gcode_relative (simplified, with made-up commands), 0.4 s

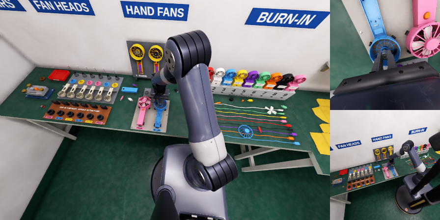R 454 244 51, 0 0 -100, 0 100 0, 14. Base. Camera 7 162 743, 49 6 -87, 11 -99 0

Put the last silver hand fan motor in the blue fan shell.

G91 G1 X1.0 Y-1.0 Z-4.9 A0.0 B0.0 C0.0 S10.3
